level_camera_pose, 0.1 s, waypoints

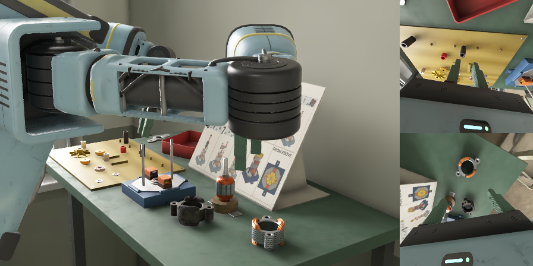R 95 340 1020, 0 100 0, -37 0 -93, 94. L -154 424 1484, -24 96 -11, 40 0 -92, 28. Base. Camera 500, 0 28 96, 100 0 0
R524585505500600500463500407094 L461606621476596489540500408028 B500500500

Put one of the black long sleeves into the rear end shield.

R524585505500600500462500407094 L461608624473595486548500412028
